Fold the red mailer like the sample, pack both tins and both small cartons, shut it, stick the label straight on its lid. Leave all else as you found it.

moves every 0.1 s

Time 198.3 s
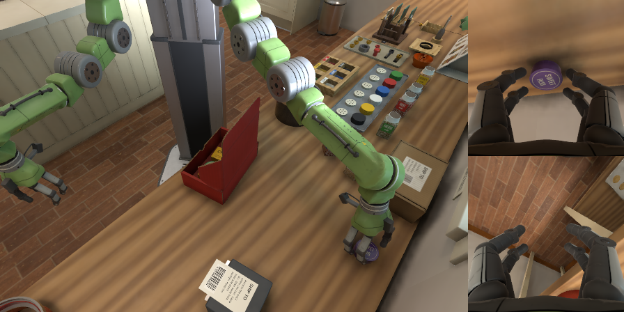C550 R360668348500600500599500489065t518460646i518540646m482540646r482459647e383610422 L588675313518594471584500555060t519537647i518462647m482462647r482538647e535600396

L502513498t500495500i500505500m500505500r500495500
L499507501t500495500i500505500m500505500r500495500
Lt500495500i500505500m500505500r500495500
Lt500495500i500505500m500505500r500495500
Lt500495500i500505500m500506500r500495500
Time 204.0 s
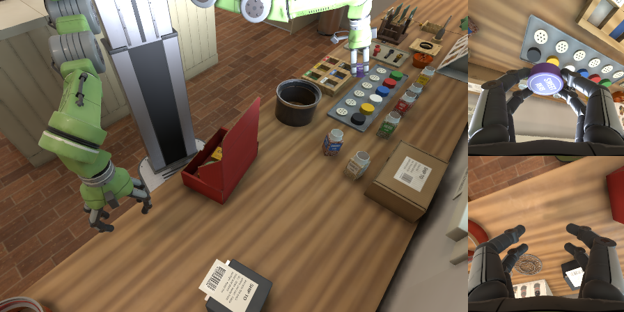C550 R435640320500600500584500554065t518460646i518540646m482540646r482459647e408582391 L611632460532594489531500595046t519530646i518468646m482471646r482528646e514586483

B499482562
B498485554
L499499500501500500500 B498487544
B499490535
B499493524
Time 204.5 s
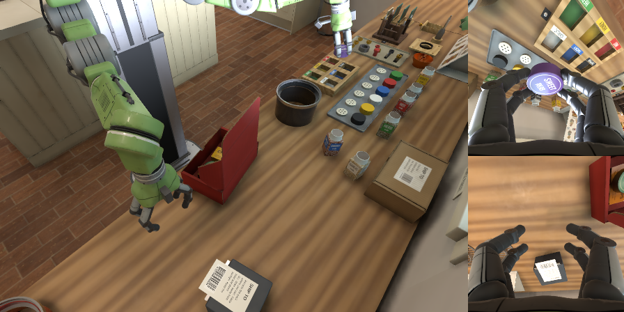C550 R460640322500600500571500570065t518460646i518540646m482540646r482459647e418582387 L603632495534594497511500599046t519530646i518468646m482471646r482528646e505586496

B499497513
hold
hold
hold
hold
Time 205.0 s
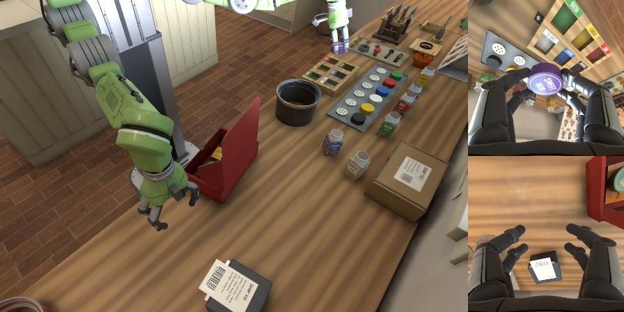C550 R463640323500600500569500572065t518460646i518540646m482540646r482459647e419582386 L602632499534594498508499600046t519530646i518468646m482471646r482528646e504586498

hold
L484499482500502500500
L469500463500504500500t499490498i501514497m501514497r501488497
L462500454500505500500i501514497m501514497r501488497
L462500453500505500500i501514497m501514497r501488497
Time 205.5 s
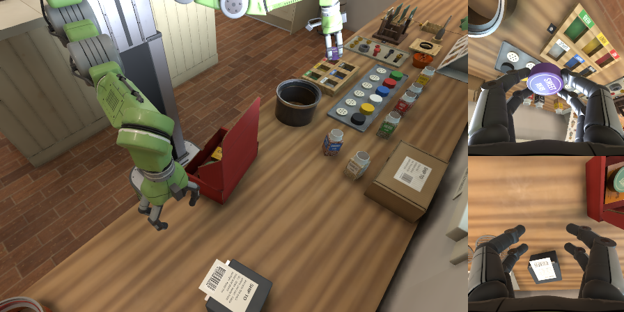C550 R463640323500600500569500572065t518460646i518540646m482540646r482459647e419582386 L593633487534594496513499599046t519530646i518468646m482471646r482528646e495589494

L462500454500504500500i501514497m501514497r501488497
L463501454499505500500i501514497m501514497r501488497
L464501454499505500500i501514497m501514497r501488497
L463501455499505501500i501514497m501514497r501488497
L463501454500505501500i501514497m501514497r501488497
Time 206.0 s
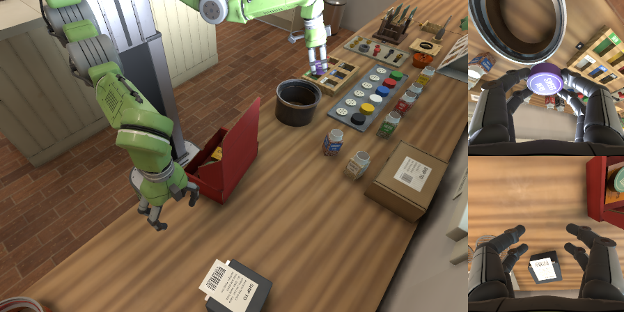C550 R463640323500600500569500572065t518460646i518540646m482540646r482459647e419582386 L574633463534594494521499598046t519530646i518468646m482471646r482528646e480591490

L463501454500505501500i501514497m501514497r501488497
L463501454499505500500
L462501455499505500500
L461501456499505501500
L460501460499505501500
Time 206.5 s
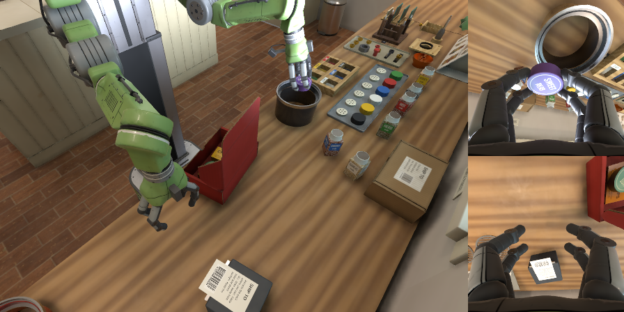C550 R463640323500600500569500572065t518460646i518540646m482540646r482459647e419582386 L555634439533594491529499596046t519530646i518468646m482471646r482528646e472592488

L454501471499504501500
L447500483500504500500
L442499492499504500500
L441500497499504501500e476500525
Re501499499 L441500499500503501500e481505525
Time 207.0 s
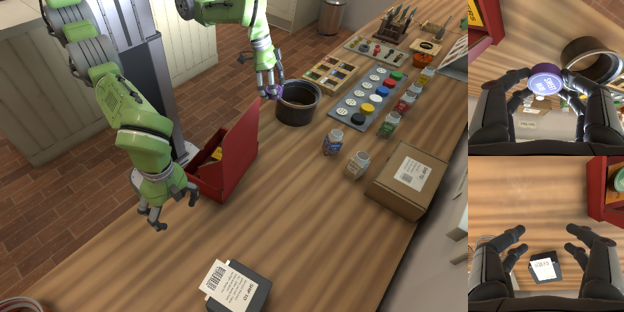C550 R463640323500600500569500572065t518460646i518540646m482540646r482459647e419582386 L528634430533594488535500594046t519530646i518468646m482471646r482528646e460591497

L442502498500503501500
L444509494500503501500
L449516488500504501500
L459522475500505501500
L470525463500505501500
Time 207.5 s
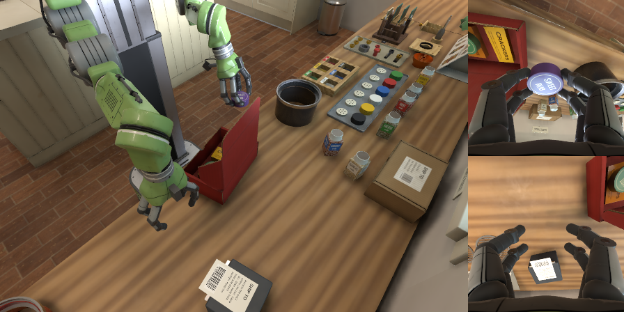C550 R463640323500600500569500572065t518460646i518540646m482540646r482459647e419582386 L502640424532594487541499591046t519530646i518468646m482471646r482528646e458593505

L477527454499505501500
L479527452499505501500
L481527452499505501500
L482529455499505501500
L488538466
